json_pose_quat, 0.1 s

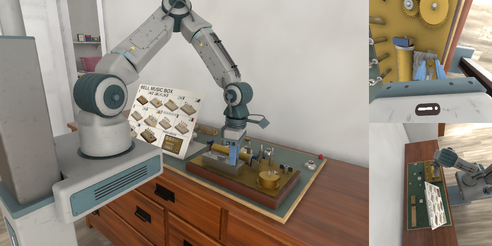R 370 -260 104, 1 0 -100, -97 -23 -1, 23. Base. Camera -273 -589 462, 72 62 -31, 65 -76 0
{"arm": {"position": [0.370, -0.260, 0.104], "rotation": [0.001, -0.784, 0.621, -0.004], "gripper": 0.023}, "base": [0.000, 0.000, 0.000]}

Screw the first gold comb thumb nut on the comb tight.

{"arm": {"position": [0.370, -0.260, 0.103], "rotation": [0.001, -0.786, 0.618, -0.004], "gripper": 0.035}}
